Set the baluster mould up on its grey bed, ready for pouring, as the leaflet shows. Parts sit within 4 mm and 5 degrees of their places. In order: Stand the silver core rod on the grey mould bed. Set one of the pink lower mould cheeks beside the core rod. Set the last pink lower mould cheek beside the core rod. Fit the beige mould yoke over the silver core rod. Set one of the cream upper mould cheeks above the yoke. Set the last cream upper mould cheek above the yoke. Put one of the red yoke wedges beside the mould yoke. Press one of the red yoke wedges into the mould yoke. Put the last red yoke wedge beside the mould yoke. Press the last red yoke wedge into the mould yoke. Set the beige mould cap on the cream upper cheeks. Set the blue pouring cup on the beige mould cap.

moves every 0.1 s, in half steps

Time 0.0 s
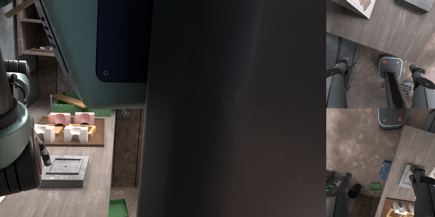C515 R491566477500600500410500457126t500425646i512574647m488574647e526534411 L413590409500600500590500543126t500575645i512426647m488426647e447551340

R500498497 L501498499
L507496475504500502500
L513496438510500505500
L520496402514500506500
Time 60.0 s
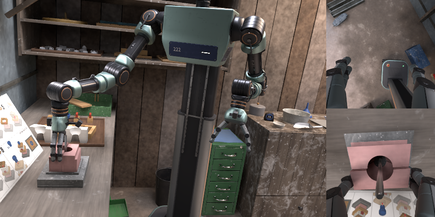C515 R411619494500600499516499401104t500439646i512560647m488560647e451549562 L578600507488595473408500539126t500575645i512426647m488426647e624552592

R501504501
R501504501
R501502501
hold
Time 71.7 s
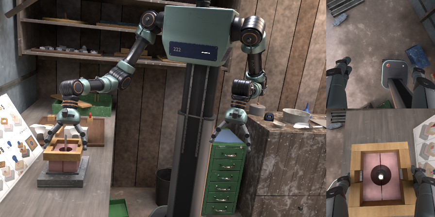C515 R416614496506589455401499484125t500429646i512571646m488573646e450559592 L578600507488595473408500539126t500575645i512426647m488426647e624552592

R501506501
R501504501
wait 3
Rt500514503i500486504m500492503
R501502501t500501500i500500501m500500501
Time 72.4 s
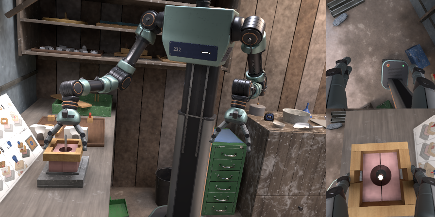C515 R416615496506589455401499484126t500429645i512571646m488573646e450559592 L578600507488595473408500539126t500575645i512426647m488426647e624552592

R503500503t500499500i500502500m500501500
Rt500498500i500503500m500502499
R501498501t500497501i500503500m500502499
Rt500494498i500505498m500505497
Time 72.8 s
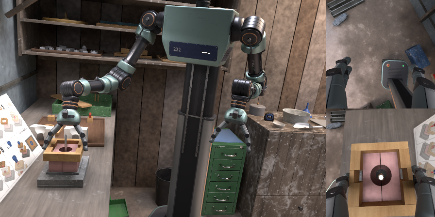C515 R416615496506589455401499484126t500425645i512576646m488577645e450559592 L578600507488595473408500539126t500575645i512426647m488426647e624552592

R501496501m500505497
Rt500496498m500502499
Rt500498499i500501499m500499500
Rm500498501
R501492501
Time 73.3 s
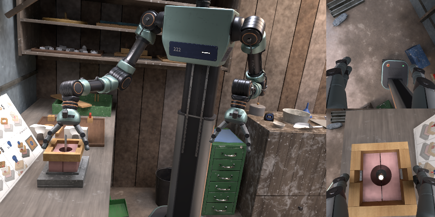C515 R416615496506589455401499484126t500420643i512579644m488579643e450559592 L578600507488595473408500539126t500575645i512426647m488426647e624552592

R501466501
R500440506t500506503i500496503m500497502
R498438521507500502500i500490503m500490503
R494454544513500502500i500494502
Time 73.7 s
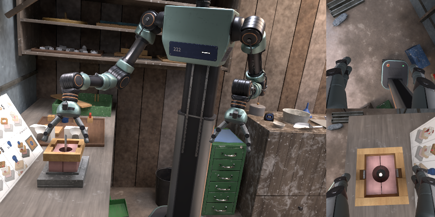C515 R416606497506590456401499484126t500424645i512576646m488576645e448558594 L578600507488595473408500539126t500575645i512426647m488426647e624552592

R489478573521502502500t500503501i500495501m500497502
R484496597524502502500i500497500m500497500
R482510613527502502500t500502500m500498500
R481514614527502502500t500503500
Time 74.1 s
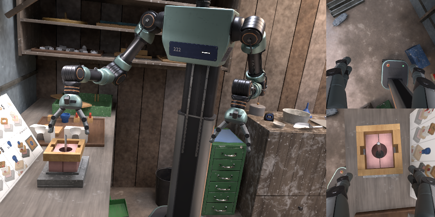C515 R413604515503596471401499486125t500427646i512569647m488569647e442555605 L578600507488595473408500539126t500575645i512426647m488426647e624552592

R481516614528502504500t500503501i500498501m500499501
R481514614528502504500t500509503i500493502m500494502
R482512613527502502500t500501500i500499500m500498500
R482510613527504502500t500505501i500496501m500495501
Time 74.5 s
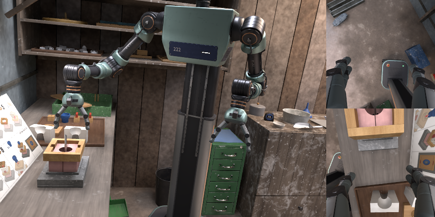C515 R408608539501599490401500487114t500434648i512565648m488565648e435547619 L578600507488595473408500539126t500575645i512426647m488426647e624552592

R481508611527504502500t500508501i500494501m500493501
R481508614528502504500t500497498i500503499m500504499
R481512611527502502500t500495498
R484518603525502501500
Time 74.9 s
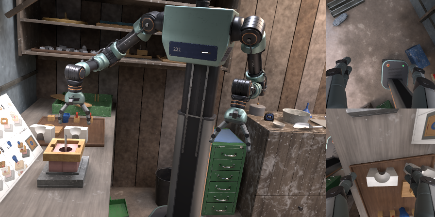C515 R404610562499600508401500489115t500433647i512565648m488566648e429536631 L578600507488595473408500539126t500575645i512426647m488426647e624552592

R487530580523502501500m500503499
R493538551518502502500
R498528524
R501510507504500502500
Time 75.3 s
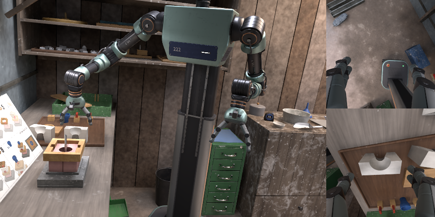C515 R402617574498598521400500491121t500430646i512568647m488568647e431536633 L578600507488595472408500539126t500575645i512426647m488426647e624552592

hold
hold
R503524500
R503548497503500500500
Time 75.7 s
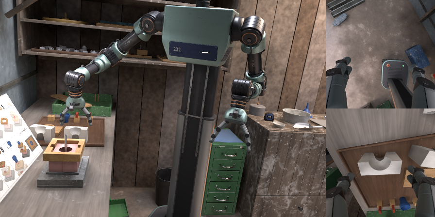C515 R402618575498598521400500490121t500430646i512568647m488569647e432538632 L578600507488595472408500539126t500575645i512426647m488426647e624552592

R504556499i500501500
R503544497
R501524499
R501508501499500501500
